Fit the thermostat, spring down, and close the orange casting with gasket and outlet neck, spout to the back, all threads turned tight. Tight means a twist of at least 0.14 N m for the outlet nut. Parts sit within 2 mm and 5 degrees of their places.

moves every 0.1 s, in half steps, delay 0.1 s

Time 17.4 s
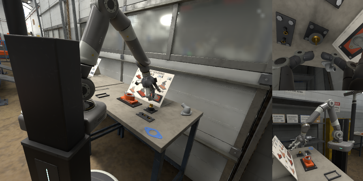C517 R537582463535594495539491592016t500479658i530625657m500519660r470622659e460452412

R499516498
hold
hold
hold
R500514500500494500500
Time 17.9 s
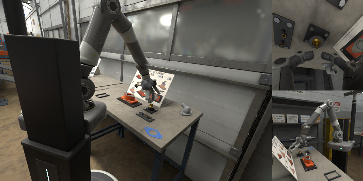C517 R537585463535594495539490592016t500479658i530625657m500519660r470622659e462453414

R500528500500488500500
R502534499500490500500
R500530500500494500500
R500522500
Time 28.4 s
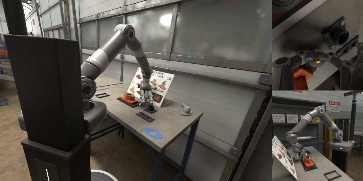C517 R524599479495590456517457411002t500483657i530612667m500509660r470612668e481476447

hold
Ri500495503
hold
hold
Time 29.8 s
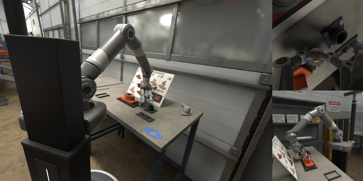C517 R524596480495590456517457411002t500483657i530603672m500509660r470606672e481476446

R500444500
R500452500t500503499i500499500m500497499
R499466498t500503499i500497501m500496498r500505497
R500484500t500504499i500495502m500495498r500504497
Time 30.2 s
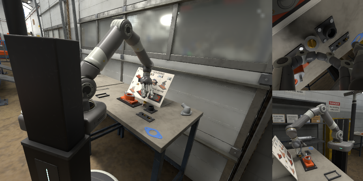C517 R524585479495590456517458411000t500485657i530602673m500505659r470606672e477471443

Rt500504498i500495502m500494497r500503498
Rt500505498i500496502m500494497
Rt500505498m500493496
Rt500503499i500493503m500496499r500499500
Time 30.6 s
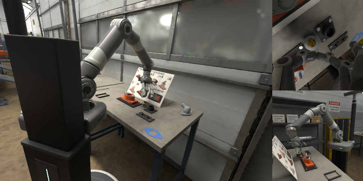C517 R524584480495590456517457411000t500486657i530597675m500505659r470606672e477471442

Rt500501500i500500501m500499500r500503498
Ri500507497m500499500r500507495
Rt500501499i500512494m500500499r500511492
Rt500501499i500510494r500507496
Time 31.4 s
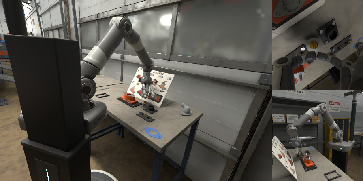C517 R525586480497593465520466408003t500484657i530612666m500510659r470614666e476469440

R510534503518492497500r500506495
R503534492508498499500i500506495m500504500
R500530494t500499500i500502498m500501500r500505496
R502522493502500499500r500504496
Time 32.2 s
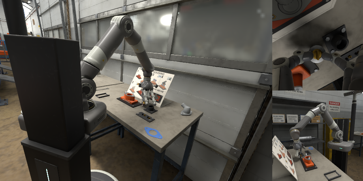C517 R527596480500597475524476406019t500477658i530622660m500520660r470621660e478468437

Ri500503497r500503497
Rt500502500m500498500
Rt500505500m500495500
hold
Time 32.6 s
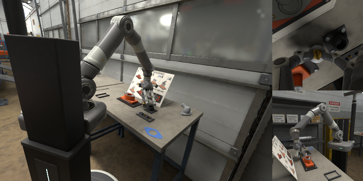C517 R527596480500597475524476406017t500478658i530621660m500519660r470625657e478468437

Rt500504500m500495500
Rt500498500m500495500
Rt500500499i500503497m500498499r500499501
Rt500503498i500501499m500495497r500495505
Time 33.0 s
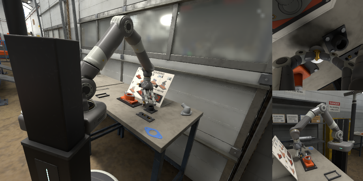C517 R527596480500597475524476406008t500481658i530621660m500513660r470625657e478468437

Rt500504500i500504496m500495500r500500501
Rt500504501m500496501r500501499
Rt500499501m500502501
Rt500501499i500504497m500498498r500500499
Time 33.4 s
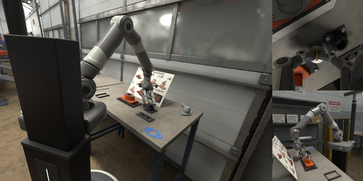C517 R527596480500597475524476406003t500484658i530620661m500510660r470623659e478468437

Rt500503497i500499500m500494495r500497503
Rt500505497i500495504m500492495r500494505
Ri500492506r500492506
Rt500505498i500492506m500493497r500492506
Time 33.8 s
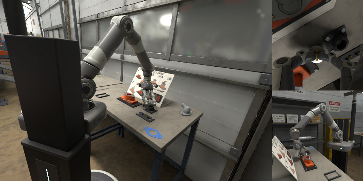C517 R527596480500597475524476406001t500484657i530618663m500509658r470618663e478468437

Ri500492506r500492505
Ri500492505m500492497r500492505
R500498500i500492505r500493504
R500484500t500505498i500493504m500492496r500492504
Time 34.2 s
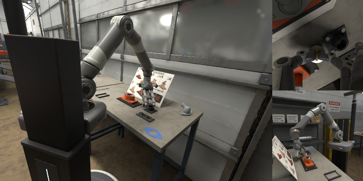C517 R527596480500597475524476406001t500485657i530608670m500509659r470607670e478468437

R498464501i500493504r500493504
R496440501503494497500i500494503r500493503
R490424502509484494500i500495503r500494503
R479422506516468492500
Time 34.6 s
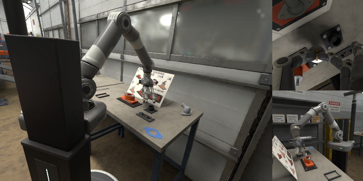C517 R527587480502597477527477406001t500485657i530600674m500509659r470599674e475465434

R470430510523452487500i500497501r500497501
R465442514523442487500
R464454517519438488500
R464466518513436490500i500498501
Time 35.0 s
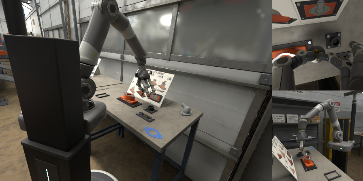C517 R520572483516599496558487420001t500485657i530597676m500509659r470595676e460454420

R462472519510436492500
R461476520508436493500
R462480519504434494500
R462484519502434495500
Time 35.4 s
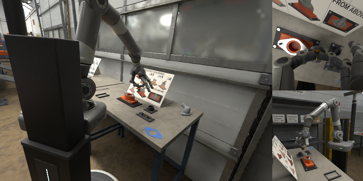C517 R512566488521597513589487457001t500485657i530595676m500509659r470595676e449450410

R461490522502434495500
R461494522501432497500
R463496521502432499500
R465502520501436504500
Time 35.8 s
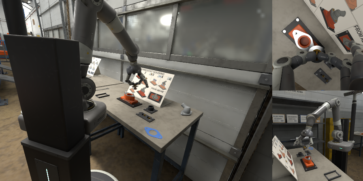C517 R503564493515596523598484506001t500485657i530595677m500509659r470595676e444449407

R467508520503438507500
R469516521504440511500
R474524517504444516500
R481536512502458516500e558514522
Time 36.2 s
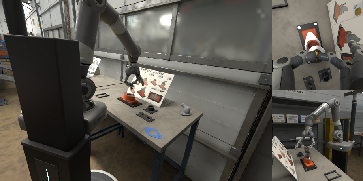C517 R496567497497596528586488550001t500485657i530595677m500509659r470595676e447449408

R490546508502476510500
R497544503502490506500
R496534501
R499520498
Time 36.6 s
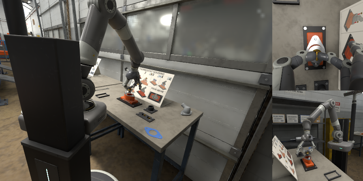C517 R493576499486595528577493564001t500485657i530595677m500509659r470595676e458452413

R501508497500500500500
hold
hold
R500500500
R500504500498502501500
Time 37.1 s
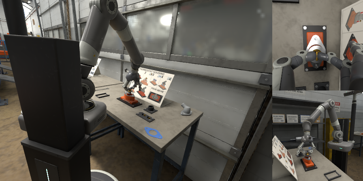C517 R493578499486595528577493564001t500485657i530595677m500509659r470595676e459453413

R500510500496504501500
R501512502
R500512500497502499500
R500510500497502499500
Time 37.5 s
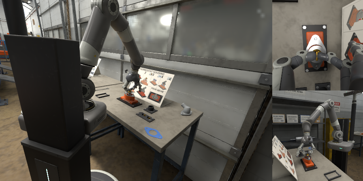C517 R494580499486595527578494562001t500485657i530595677m500509659r470595676e461453415

R498510501
R500510500
R500508500
R500508500
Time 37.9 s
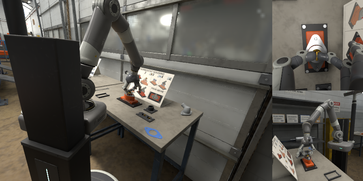C517 R493582499486596526578495562001t500485657i530595677m500509659r470595676e462454416

R500510500
R500510500
R500508500
R500508500
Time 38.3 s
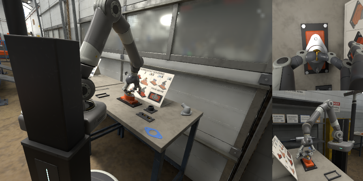C517 R493584499486596526578495562001t500485657i530595677m500509659r470595676e463454417

R500508500
R500506500
R500498500
hold
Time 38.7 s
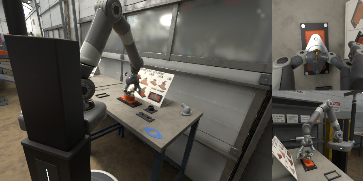C517 R493585499486596526578495562001t500485657i530595677m500509659r470595676e464455417

hold
hold
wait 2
R498500501498500501500
R499502503
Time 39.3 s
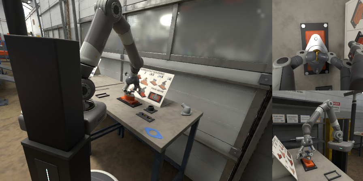C517 R493585499486596526578495562001t500485657i530595677m500509659r470595676e464455417

R498502501
hold
R499500496
R502500495t500505498m500491495
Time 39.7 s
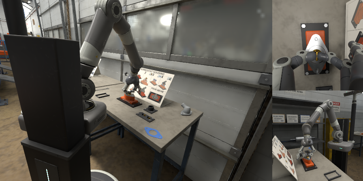C517 R493585499486596525578495562001t500485657i530595677m500509659r470595676e464455418

R504500499
R504500500
R505500502
R503500503
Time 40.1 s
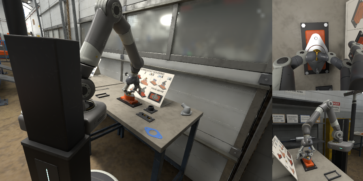C517 R494585499486596525578495562001t500485657i530595677m500509659r470595676e464455417

R501500504
R500502504
R498502501
hold
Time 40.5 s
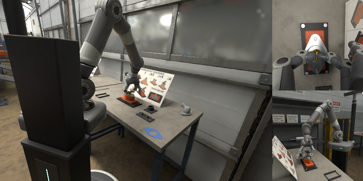C517 R494585499486596525578495562001t500485657i530595677m500509659r470595676e464455418

R500500500
hold
hold
R500500500500490500500
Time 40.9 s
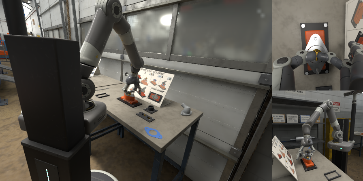C517 R494585499486596525578495562001t500485657i530595677m500509659r470595676e464455418

R500500500500482500500
R500500500501486502500
hold
R500500500
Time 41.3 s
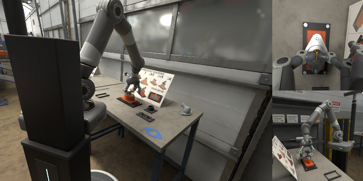C517 R493585499483596524573496569001t500485657i530595677m500509659r470595676e466455418

hold
Rt500504498m500493496
Rt500501500m500498499
Rt500499500m500501500
Rt500498500m500502500
Rt500496500m500503500
Rt500495500m500504500
Rt500494500i500515492m500507500r500514493
Rt500498500i500522487r500517491
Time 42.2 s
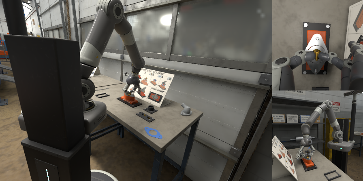C517 R493585499483596524573496569008t500481657i530595677m500512659r470595676e466456418

Ri500522486r500521488
Ri500515490m500502501r500517488
R500496500i500510492r500513490
R500480500i500506495
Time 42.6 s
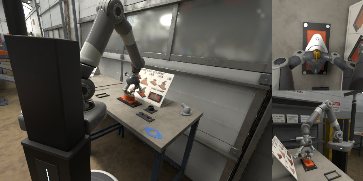C517 R493585499483596524573496569015t500479657i530618663m500518659r470617663e466456418

R500464496499500498500i500503497
R507460469499502487500i500504496r500505496
R514464443499506477500
R520474419493506472500i500505496r500502498
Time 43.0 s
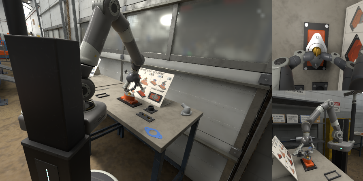C517 R494579496487596524573493568016t500479657i530621660m500518660r470623659e460453414

R526484408488504475500
R531492404483502483500i500503497
R532494401479500491500
R530498402478500498500
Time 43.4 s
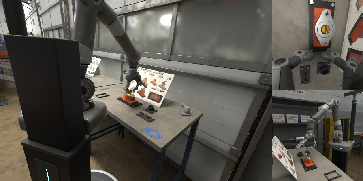C517 R500575477505598518573484567016t500479657i530625657m500518660r470624657e444449405

R532500401481500501500
R534502401486500501500
R531504398
R531506399494500500500
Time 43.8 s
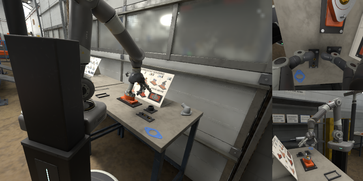C517 R507575455506600506573492568016t500479657i530625657m500518660r470624657e440448401

R531508399
R532510401
R531512399
R531512399
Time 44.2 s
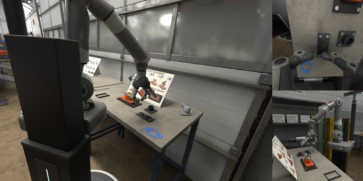C517 R513576433505600504573494568016t500479657i530625657m500518660r470624657e438448398

R530516402496500501500
R530522402
R531526404499500503500
R530532408
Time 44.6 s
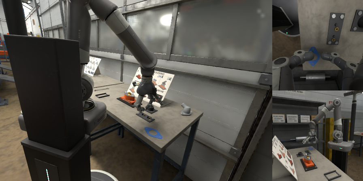C517 R520580411504600503572495569016t500479657i530625657m500518660r470625657e442448397

R527538416
R521544434
R513546456
R505540479
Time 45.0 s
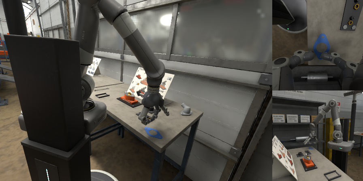C517 R526588393503600504572495569016t500479657i530625657m500518660r470625657e453450396

R500530494
R500516500
hold
hold
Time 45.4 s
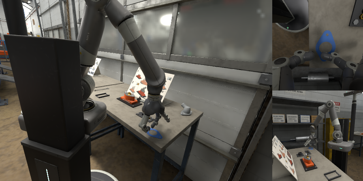C517 R526595391503600503573495569016t500479657i530625657m500518660r470624657e460451396

hold
R500518500e514504492
R500536500500502500500
R500542500
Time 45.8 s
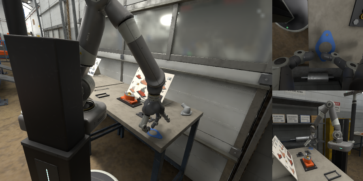C517 R526596391504600503572495569016t500479657i530625657m500518660r470625657e461451396

R499536503
R498526501
R499516498
hold
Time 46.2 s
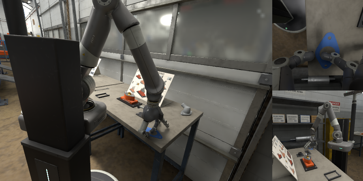C517 R526604391503600503573496568016t500479657i530625657m500518660r470625657e468454395

R500504500
Rt500499502
hold
Rt500502502m500496500
Rt500504501m500495500
Rm500495500
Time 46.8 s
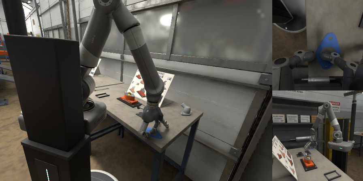C517 R526605391503600503573496568014t500480657i530625657m500518660r470625657e469454395

Rt500503501m500495500
Rt500502501m500495500
Rt500502501m500495500
Rt500498501m500499500
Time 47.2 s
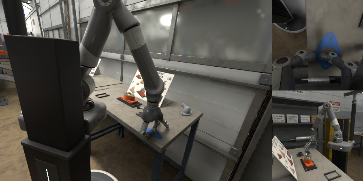C517 R526605391504600503573496568004t500484657i530625657m500512660r470625657e469454395

Rt500500499i500497502m500497498r500498502
Rt500501499i500493506m500496497r500493506
Ri500493506
Rt500502500i500492506m500495498r500493506
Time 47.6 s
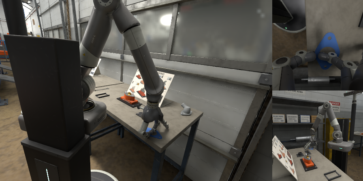C517 R526605391504600503573495568004t500484656i530621660m500511660r470621660e469454395

Ri500492506r500492506
Ri500492506r500492506
R500500500i500492505r500494504
R498484501i500492505r500494504
